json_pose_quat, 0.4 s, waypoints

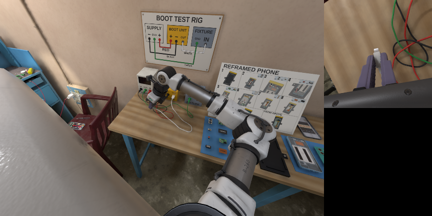R 616 407 81, -5 39 -92, 100 5 -3, 11. Base. Camera 236 50 544, 59 44 -68, 60 -80 0
{"arm": {"position": [0.616, 0.407, 0.081], "rotation": [0.155, -0.677, -0.708, -0.126], "gripper": 0.011}, "base": [0.000, 0.000, 0.000]}

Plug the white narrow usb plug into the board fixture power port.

{"arm": {"position": [0.691, 0.323, 0.104], "rotation": [0.084, -0.850, -0.499, -0.145], "gripper": 0.000}}
